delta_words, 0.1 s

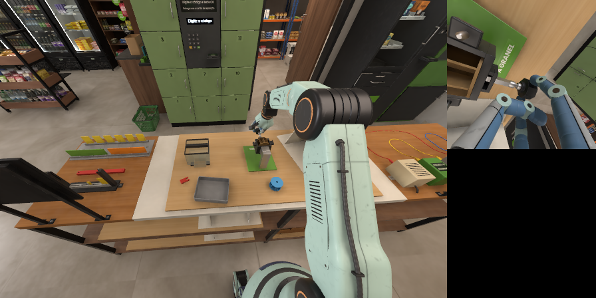R 205 561 645, -2 95 30, -7 -31 95, 39, tips 0 28 103, 24 12 153, -24 12 153. Base. Head -4 48. Camera 1559, 0 74 67, 100 0 0

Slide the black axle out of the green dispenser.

R left 6 up 11 away 26 close 15i490500498m509499498 B500500500
